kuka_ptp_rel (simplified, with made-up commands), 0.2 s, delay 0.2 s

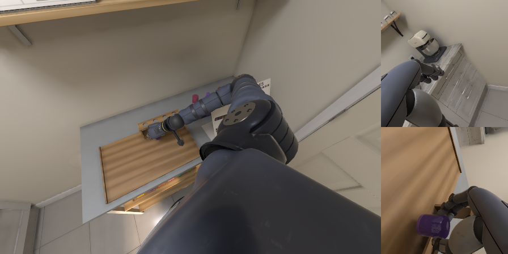R joints 38 65 -80 112 8 -27 12, 485 -259 74, 51 -25 -82, 44 90 0, 31, tips 15 23 124, 24 70 125, 7 69 125, -10 40 57, -21 40 52. L joints 47 110 -46 141 44 -56 78, 429 419 391, 32 11 -94, -88 -32 -34, 96, tips 15 12 123, 21 -106 124, 4 -106 125, -13 -107 122, -28 -104 102. Torso joints 855. Base. Head -54 55. Camera 93 -59 705, 34 -46 -82, -81 -59 0

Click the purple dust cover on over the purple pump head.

R: PTP_REL {A1 5.16, A2 2.89, A3 1.41, A4 6.18, A5 7.99, A6 -5.70, A7 -2.24}
R: GRIP(17.0)
R: SET_thumb({thumb_x 0.2, thumb_y 2.5, thumb_z -0.9})
R: SET_ring({ring_x 0.1, ring_y 1.3, ring_z -0.9})
L: PTP_REL {A1 0.00, A2 0.03, A3 -0.03, A4 -0.04, A5 0.01, A6 0.07, A7 -0.02}
